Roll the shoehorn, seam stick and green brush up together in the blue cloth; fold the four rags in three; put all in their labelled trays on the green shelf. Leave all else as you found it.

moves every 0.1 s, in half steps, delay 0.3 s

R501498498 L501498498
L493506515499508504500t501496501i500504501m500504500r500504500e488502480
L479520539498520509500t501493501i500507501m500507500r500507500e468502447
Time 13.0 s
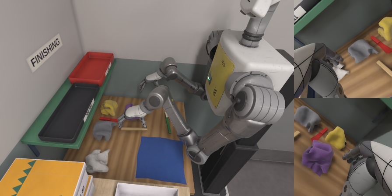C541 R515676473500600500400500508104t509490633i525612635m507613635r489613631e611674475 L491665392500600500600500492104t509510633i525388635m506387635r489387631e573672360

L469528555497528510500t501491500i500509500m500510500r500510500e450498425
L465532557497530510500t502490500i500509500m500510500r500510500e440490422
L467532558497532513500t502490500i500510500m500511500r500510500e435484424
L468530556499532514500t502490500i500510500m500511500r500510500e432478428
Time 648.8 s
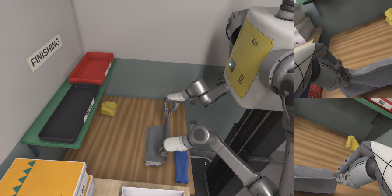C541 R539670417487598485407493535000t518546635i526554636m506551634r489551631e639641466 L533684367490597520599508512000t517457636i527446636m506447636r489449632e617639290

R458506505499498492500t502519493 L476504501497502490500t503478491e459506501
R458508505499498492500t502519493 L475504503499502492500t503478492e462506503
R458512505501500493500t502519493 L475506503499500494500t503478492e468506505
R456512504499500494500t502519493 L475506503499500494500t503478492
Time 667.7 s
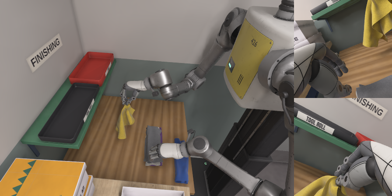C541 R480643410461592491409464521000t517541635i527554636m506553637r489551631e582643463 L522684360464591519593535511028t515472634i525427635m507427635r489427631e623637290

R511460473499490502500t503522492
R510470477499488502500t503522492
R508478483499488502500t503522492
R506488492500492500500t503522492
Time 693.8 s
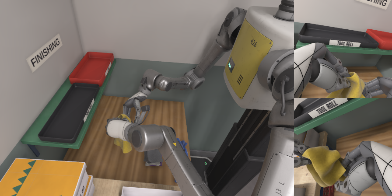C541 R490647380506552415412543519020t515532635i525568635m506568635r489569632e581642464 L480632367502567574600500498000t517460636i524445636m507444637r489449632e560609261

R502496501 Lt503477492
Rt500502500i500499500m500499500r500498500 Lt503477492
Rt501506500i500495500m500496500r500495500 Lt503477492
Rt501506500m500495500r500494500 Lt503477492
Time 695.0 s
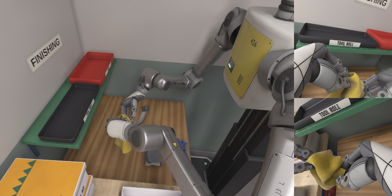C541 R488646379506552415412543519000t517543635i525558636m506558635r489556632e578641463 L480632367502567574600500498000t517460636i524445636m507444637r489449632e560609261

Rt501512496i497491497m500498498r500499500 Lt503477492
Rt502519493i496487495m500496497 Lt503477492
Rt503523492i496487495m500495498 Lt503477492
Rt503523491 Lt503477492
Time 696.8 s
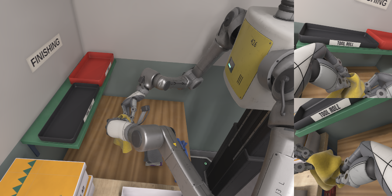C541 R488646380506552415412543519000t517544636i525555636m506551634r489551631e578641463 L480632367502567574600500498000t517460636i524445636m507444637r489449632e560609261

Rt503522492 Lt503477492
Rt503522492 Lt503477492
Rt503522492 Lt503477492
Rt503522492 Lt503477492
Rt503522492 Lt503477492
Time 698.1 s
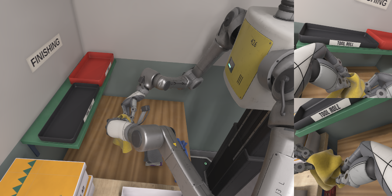C541 R488646379506552415412543519000t517544636i525555636m506551634r489551631e578641463 L480632367502567574600500498000t517460636i524445636m507444637r489449632e560609261

Rt503522492 Lt503477492
Rt503522492 Lt503477492
Rt503522492 Lt503477492
Rt503522492 Lt503477492
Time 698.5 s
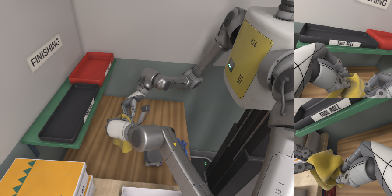C541 R488646379506552415412543519000t517544636i525555636m506551634r489551631e578641463 L480632367502567574600500498000t517460636i524445636m507444637r489449632e560609261

Rt503522492 Lt503477492
Rt503522492 Lt503477492
Rt503522492 Lt503477492
Rt503522492 Lt503477492
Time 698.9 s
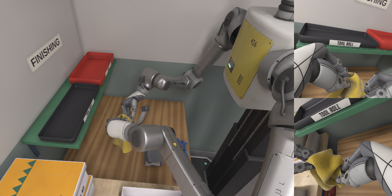C541 R488646379506552415412543519000t517544636i525555636m506551634r489551631e578641463 L480632367502567574600500498000t517460636i524445636m507444637r489449632e560609261

Rt503522492 Lt503477492
Rt503522492 Lt503477492
Rt503522492 Lt503477492
Rt503522492 Lt503477492
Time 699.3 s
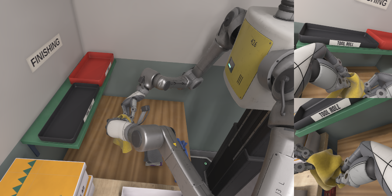C541 R488646379506552415412543519000t517544636i525555636m506551634r489551631e578641463 L480632367502567574600500498000t517460636i524445636m507444637r489449632e560609261

Rt503522492 Lt503477492
Rt503522492 Lt503477492
Rt503522492 Lt503477492
Rt503522492 Lt503477492
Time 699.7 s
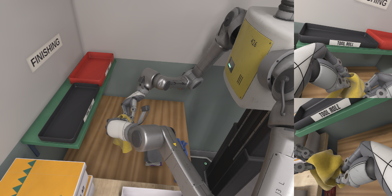C541 R488646380506552415412543519000t517544636i525555636m506551634r489551631e578641463 L480632367502567574600500498000t517460636i524445636m507444637r489449632e560609261

Rt503522492 Lt503477492
Rt503522492 Lt503477492
Rt503522492 Lt503477492
Rt503522492 Lt503477492
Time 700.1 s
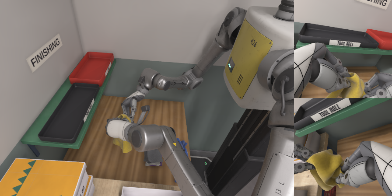C541 R488646380506552415412543519000t517544636i525555636m506551634r489551631e578641463 L480632367502567574600500498000t517460636i524445636m507444637r489449632e560609261

Rt503522492 Lt503477492
Rt503522492 Lt503477492
Rt503522492 Lt503477492
Rt503522492 Lt503477492
Rt503522492 Lt503477492
Rt503522492 Lt503477492
Rt503522492 Lt503477492
Rt503522492 Lt503477492
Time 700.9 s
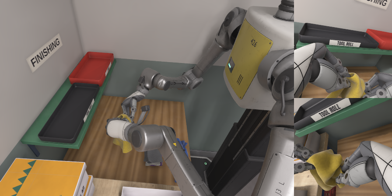C541 R488646379506552415412543519000t517544636i525555636m506551634r489551631e578641463 L480632367502567574600500498000t517460636i524445636m507444637r489449632e560609261

Rt503522492 Lt503477492
Rt503522492 Lt503477492
Rt503522492 Lt503477492
Rt503522492 Lt503477492
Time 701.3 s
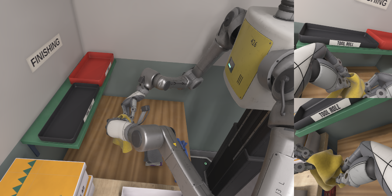C541 R488646380506552415412543519000t517545636i525556636m506551634r489551631e578641463 L480632367502567574600500498000t517460636i524445636m507444637r489449632e560609261

Rt503521492 Lt503477492
Rt503521492 Lt503477492
Rt502521492 Lt503477492
Rt502521492 Lt503477492
Rt502521492 Lt503477492
Rt502521492 Lt503477492
Rt502521492 Lt503477492
Rt502521492 Lt503477492
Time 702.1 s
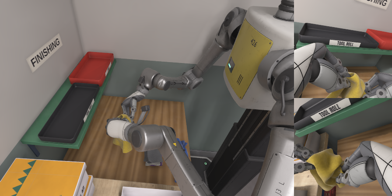C541 R488646379506552415412543519000t518545636i525556636m506550633r489551631e578641463 L480632367502567574600500498000t517460636i524445636m507444637r489449632e560609261

Rt502521492 Lt503477492
Rt502521492 Lt503477492
Rt502521492 Lt503477492
Rt502521492 Lt503477492
Rt502521492 Lt503477492
Rt502521492 Lt503477492
Rt502521492 Lt503477492
Rt502521492 Lt503477492
Rt502521492 Lt503477492
Rt502521492 Lt503477492
Rt502521492 Lt503477492
Rt502521492 Lt503477492
Rt502521492 Lt503477492
Rt502521492 Lt503477492
Rt502521492 Lt503477492
Rt502521492 Lt503477492
Rt502521492 Lt503477492
R502498504502500501500t502521492 Lt503477492
R503492512509498507500t502521492 L503500502t503477492
R504486524516498512500t502521492 Lt503477492
R505484527519498515500t502521492 L503502502t503477492
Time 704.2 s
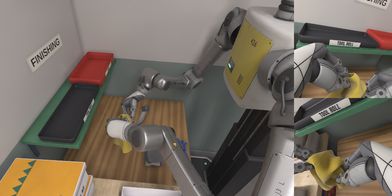C541 R488646380506552415412542519000t517545636i525556636m506550633r489551631e578641463 L480632367502567574600500498000t517460636i524445636m507444637r489449632e560609261

R503484525522496515500t502521492 L503502502t503477492
R503484522522496515500t502521492 L502504501t503477492
R502482520520496516500t502521492 L502504501t503477492
R504480518520496516500t502521492 L502504504t503477492
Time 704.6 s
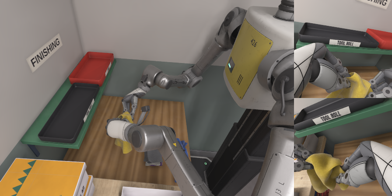C541 R488644383503560420409534522000t518545636i525556636m506550633r489551631e577641466 L480632367502567574600500498000t517460636i524445636m507444637r489449632e561610261

R504478518520496516500t502521492 L504504508t503477492
R502476517520496516500t502521492 L506504512t503477492
R500476516522496515500t502521492e476486517 L506506515t503477492
R502476514522496515500t502521492e474486517 L506506518t503477492
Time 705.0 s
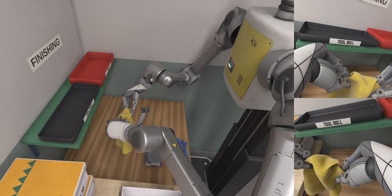C541 R488641388498572431405520524000t518545635i525555636m506550633r489551631e575639469 L479633367502567574600500498000t517460636i524445636m507444637r489449632e561610261

R500476513520496516500t502521492 L506508518t503477492
R501476511520496516500t502521492 L506506515t503477492
R501476508520496516500t502521492 L504506514t503477492
R501476508520496516500t502521492 L504506514t503477492
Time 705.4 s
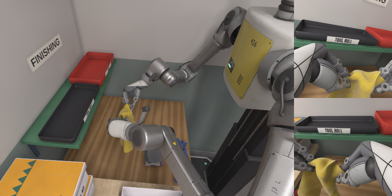C541 R487637391491581443403505523000t518545635i525555636m506550633r489551631e571636472 L480635370502567574600500498000t517460636i524445636m507444637r489449632e561613263

R499478507522496515500t502521492 L506506515t503477492
R499478507520496513500t502521492 L505504517t503477492
R501480506519496515500t502521492 L505504517t503477492
R501478506519496515500t502521492 L505504517t503477492e493506512
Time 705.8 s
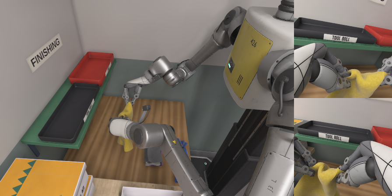C541 R487632394481588457403489519000t518545635i525555636m506550633r489551631e567634474 L481637373502567574600500498000t517460636i524445636m507444637r489449632e561615266

R502480504519496515500t502521492 L505504517t503477492e494504511
R500480503519496515500t502521492 L504502511t503477492
R500480503519496515500t502521492 Lt503477492
R499480502520496513500t502521492 Lt503477492
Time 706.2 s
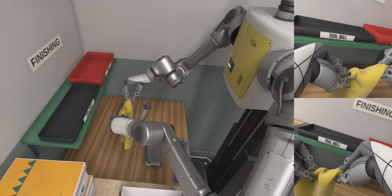C541 R486628396473591469404476514000t518546635i525555636m506550633r489551631e563632475 L481638376502567574600499498000t517460636i524445636m507444637r489449632e560617268

R500482500519498512500t502521492e475484503 Lt503477492
R500488500511498509500t502521492e482490504 Lt503477492
Rt502521492e493496502 Lt503477492
Rt502521492 Lt503477492
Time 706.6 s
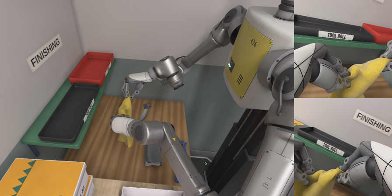C541 R485624396465591480406466508000t518546635i525555636m506550633r489551631e559629475 L481639377502567574600500498000t517460636i524445636m507444637r489449632e560618269

Rt502521492 Lt503477492
Rt502521492 Lt503477492
Rt502521492 Lt503477492
Rt502521492 Lt503477492
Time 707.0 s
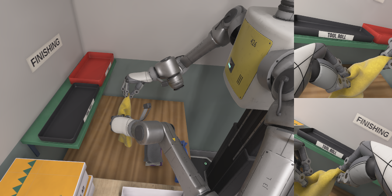C541 R485623396462591484408462506000t518546635i525555636m506550633r489551631e557628476 L481639377502567574600500498000t517460636i524445636m507444637r489449632e560618269

Rt502521492 Lt503477492
Rt502521492 Lt503477492
Rt502521492 Lt503477492
Rt502521492 Lt503477492
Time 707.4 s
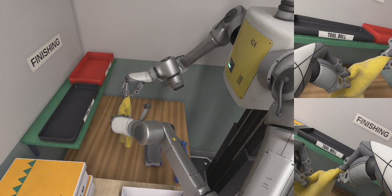C541 R485623396462591484408462506000t518546635i525555636m506550633r489551631e557628476 L481639377502567574600500498000t517460636i524445636m507444637r489449632e560618269

Rt502521492 Lt503477492
Rt502521492 Lt503477492
Rt502521492 Lt503477492
Rt502521492 Lt503477492
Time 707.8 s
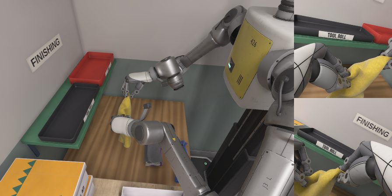C541 R485623396462591484408462506000t518546635i525555636m506550633r489551631e557628476 L481639377502567574600500498000t517460636i524445636m507444637r489449632e560618269

Rt502521492 Lt503477492
Rt502521492 Lt503477492
Rt502521492 Lt503477492
Rt502521492 Lt503477492
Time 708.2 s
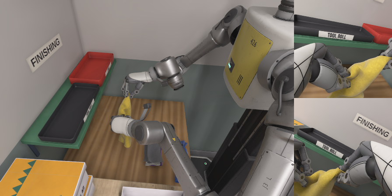C541 R485623396462591484408462506000t518546635i525555636m506550633r489551631e557628476 L481639377502567574600500498000t517460636i524445636m507444637r489449632e560618269

Rt502521492 Lt503477492
Rt502521492 Lt503477492
Rt502521492 L503498500t503478492i498513495m499508496
Rt502521492 L503496492t502480493i498512495
Rt502521492 L502494484t502482494i498511496m499507497
Rt502521492 L503494480t502483494i497510496
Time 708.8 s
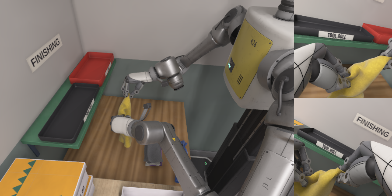C541 R485623396462591484408462506000t518546635i525555636m506550633r489551631e557628476 L481639377502567574600500498000t517460636i524445636m507444637r489449632e560618269

Rt502521492 L505494478t502483495i497509497
Rt502521492 L505494478t502483495
Rt502521492 L505494478t502483495m499506497
Rt502521492 L503494480t502484495
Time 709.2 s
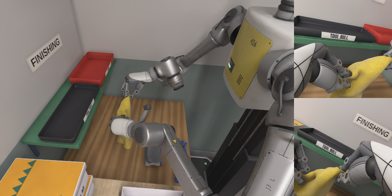C541 R485623396462591484408462506000t518546635i525555636m506550633r489551631e557628476 L482638374502567574600500498000t517461636i526447635m507444637r489449632e561616267

Rt502521492 L504494482t502484495i498508497
Rt502521492 L505496491t502485495
Rt502521492 Lt502485495
R503498502t502521492 Lt502485495
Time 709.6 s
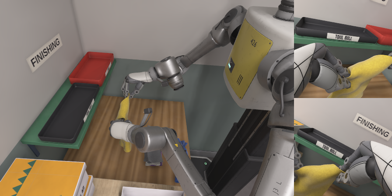C541 R485623396462591484408462506000t518546635i525555636m506550633r489551631e557628476 L482637369502567574600500498000t517461636i525446636m507444637r489449632e563613263

Rt502521492 Lt502485496
Rt502521492 Lt502485496
Rt502521492 Lt502485496
Rt502521492 Lt502485495
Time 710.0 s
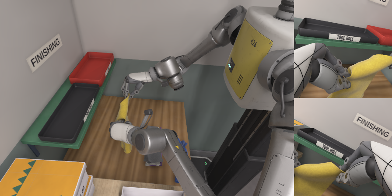C541 R485623396462591484408462506000t518546635i525555636m506550633r489551631e557628476 L482637368502567574600500498000t517461636i525446636m507445637r489449632e564613262

Rt502521492 Lt502485495
Rt502521492 Lt502485495
Rt502521492 Lt502485496
Rt502521492 Lt502485496
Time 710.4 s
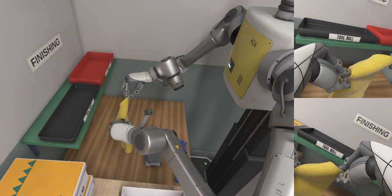C541 R485623396462591484408462506000t518546635i525555636m506550633r489551631e557628476 L482637368502567574600500498000t517461636i526446636m507445637r489449632e564613262

Rt502521492 Lt502485496
Rt502521492 Lt502485495
Rt502521492 Lt502485495
Rt502521492 Lt502485495
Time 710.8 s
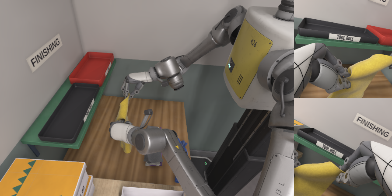C541 R485623396462591484408462506000t518546635i525555636m506550633r489551631e557628476 L482637368502567574600500498000t517461636i525446636m507445637r489449632e564613262

Rt502521492 Lt502485496
Rt502521492 Lt502485496
Rt502521492 Lt502485496
Rt502521492 Lt502485495
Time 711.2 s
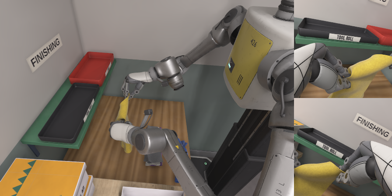C541 R485623396462591484408462506000t518546635i525555636m506550633r489551631e557628476 L482637368502567574600500498000t517461636i525446636m507445637r489449632e564613262

Rt502521492 Lt502485495
Rt502521492 Lt502485495
Rt502521492 Lt502485496
Rt502521492 Lt502485496
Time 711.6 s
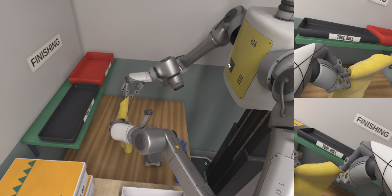C541 R485623396462591484408462506000t518546635i525555636m506550633r489551631e557628476 L482637368502567574600500498000t517461636i526446636m507445637r489449632e564613262

Rt502521492 Lt502485496
Rt502521492 Lt502485495
Rt502521492 Lt502485495
Rt502521492 Lt502485495
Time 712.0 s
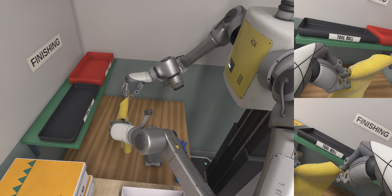C541 R485623396462591484408462506000t518546635i525555636m506550633r489551631e557628476 L482637368502567574600500498000t517461636i525446636m507445637r489449632e564613262

Rt502521492 Lt502485496
Rt502521492 Lt502485496
Rt502521492 Lt502485496
Rt502521492 Lt502485495
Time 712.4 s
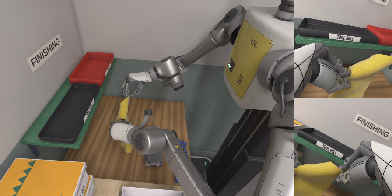C541 R485623396462591484408462506000t518546635i525555636m506550633r489551631e557628476 L482637368502567574600500498000t517461636i525446636m507445637r489449632e564613262

Rt502521492 Lt502485495
Rt502521492 Lt502485495
Rt502521492 Lt502485496
Rt502521492 Lt502485496
